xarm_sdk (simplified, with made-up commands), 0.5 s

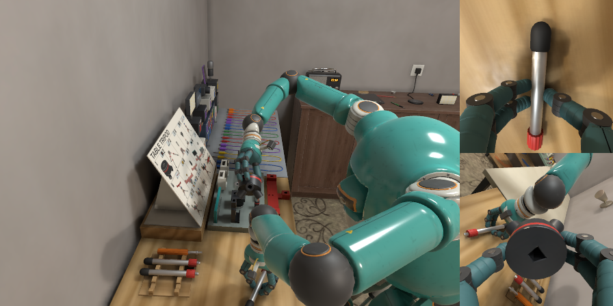R 446 7 255, 1 92 -39, 49 34 80, 56, tips 0 -38 145, 12 35 146, -12 35 146. L 408 164 19, 0 2 -100, 93 -37 -1, 12, tips 0 16 146, 12 -13 147, -12 -13 147. Base. Camera 453 751 747, 6 -88 -47, -100 -8 1
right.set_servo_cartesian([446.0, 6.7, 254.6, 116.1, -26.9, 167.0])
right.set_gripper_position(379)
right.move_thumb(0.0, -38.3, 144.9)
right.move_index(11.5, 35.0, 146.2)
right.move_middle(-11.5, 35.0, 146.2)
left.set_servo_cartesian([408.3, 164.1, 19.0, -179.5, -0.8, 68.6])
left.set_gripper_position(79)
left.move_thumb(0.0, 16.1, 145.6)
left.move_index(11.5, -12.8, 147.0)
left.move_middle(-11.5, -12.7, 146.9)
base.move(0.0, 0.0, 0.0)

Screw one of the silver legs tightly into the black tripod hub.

right.set_servo_cartesian([445.9, 6.6, 255.3, 116.0, -26.9, 167.0])
right.set_gripper_position(278)
right.move_thumb(0.0, -0.1, 131.2)
right.move_index(11.5, 4.2, 136.4)
right.move_middle(-11.5, 3.2, 136.4)
left.set_servo_cartesian([408.3, 164.2, 39.4, -179.6, -0.8, 68.6])
left.set_gripper_position(0)
left.move_thumb(0.0, -18.9, 123.6)
left.move_index(11.5, 15.2, 132.0)
left.move_middle(-11.5, 14.3, 131.9)
base.move(0.0, -0.1, 0.0)
